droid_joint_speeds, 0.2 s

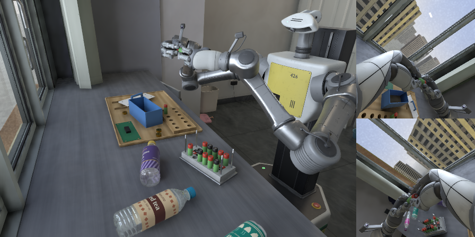R joints 47 53 -8 125 73 -46 105, 615 -135 361, 1 100 0, 100 -1 0, 9, tips 16 37 134, 26 62 135, 6 63 135, -11 47 60. L joints 65 35 -36 121 34 -48 133, 615 -81 361, 0 -100 0, -100 0 0, 8, tips 16 -37 134, 25 -58 135, 7 -65 136, -11 -43 65. Torso joints 482. Base. Camera 1076 702 521, -43 -79 -43, -88 48 0

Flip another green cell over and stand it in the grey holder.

[0.00, 0.00, 0.00, 0.00, 0.00, 0.00, 0.00, 1.00, 0.005, -0.025, 0.010, 0.000, 0.011, 0.004, 0.001, 0.013, 0.008, 0.000, 0.000, 0.000, 0.00, 0.00, 0.00, 0.00, 0.00, 0.00, 0.00, 1.00, -0.003, 0.005, -0.002, 0.000, 0.000, 0.000, 0.000, 0.000, 0.000, 0.000, -0.005, -0.005, 0.000, 0.000, 0.000, 0.00]
